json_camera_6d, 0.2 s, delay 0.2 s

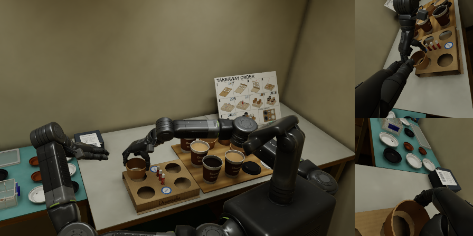R -165 195 1276, -7 85 52, -96 -21 21, 77, tips 15 3 124, 24 95 125, 6 95 125, -10 42 56, -22 41 51. L -309 182 1041, -7 85 52, -53 41 -75, 30, tips 56 -104 75, 26 -143 96, 4 -153 102, -18 -145 97, -40 -123 85. Base. Camera 933, 7 -85 -51
{"right": {"position": [-0.165, 0.195, 1.276], "rotation": [-0.287, 0.477, -0.831, -0.955, -0.209, 0.210], "gripper": 0.077, "thumb": [0.015, 0.003, 0.124], "index": [0.024, 0.095, 0.125], "middle": [0.006, 0.095, 0.125], "ring": [-0.010, 0.042, 0.056], "little": [-0.022, 0.041, 0.051]}, "left": {"position": [-0.309, 0.182, 1.041], "rotation": [0.847, 0.323, -0.421, -0.526, 0.407, -0.746], "gripper": 0.030, "thumb": [0.056, -0.104, 0.075], "index": [0.026, -0.143, 0.096], "middle": [0.004, -0.153, 0.102], "ring": [-0.018, -0.145, 0.097], "little": [-0.040, -0.123, 0.085]}, "base": [0.000, 0.000, 0.000]}

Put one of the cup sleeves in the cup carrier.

{"right": {"position": [-0.157, 0.197, 1.275], "rotation": [-0.287, 0.477, -0.830, -0.955, -0.208, 0.211], "gripper": 0.062, "thumb": [0.015, 0.014, 0.125], "index": [0.023, 0.089, 0.126], "middle": [0.006, 0.090, 0.125], "ring": [-0.010, 0.041, 0.057], "little": [-0.021, 0.041, 0.051]}, "left": {"position": [-0.309, 0.182, 1.041], "rotation": [0.848, 0.323, -0.421, -0.526, 0.407, -0.747], "gripper": 0.029, "thumb": [0.055, -0.104, 0.075], "index": [0.026, -0.143, 0.096], "middle": [0.004, -0.153, 0.102], "ring": [-0.018, -0.145, 0.097], "little": [-0.040, -0.123, 0.085]}, "base": [0.000, 0.000, 0.000]}
